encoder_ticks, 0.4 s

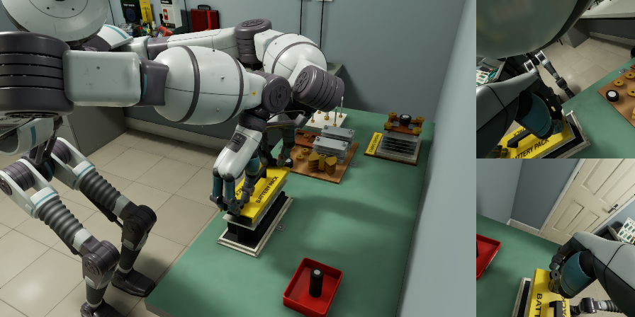R joints 154 21 -120 94 110 -107 171, 725 -111 137, 0 0 -100, -33 -94 0, 20, tips 20 37 153, 34 78 155, 9 76 154. L joints 134 25 -94 78 126 -114 -125, 732 80 138, 1 0 -100, 100 -6 1, 19, tips 22 -38 153, 34 -77 155, 9 -78 154. Torso joints 267. Base. Camera 1040 -680 674, -40 74 -54, 89 45 -5
3804,2283,683,3117,3304,827,3996,20,20,37,153,34,78,155,9,76,154,3578,2331,978,2930,3486,755,627,19,22,-38,153,34,-77,155,9,-78,154,267,0,0,2048

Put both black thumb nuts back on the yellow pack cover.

3822,2313,695,3208,3167,869,3805,34,21,31,153,33,85,155,9,86,154,3576,2381,983,2948,3544,875,838,33,22,-32,153,33,-85,155,9,-85,155,268,0,0,2048
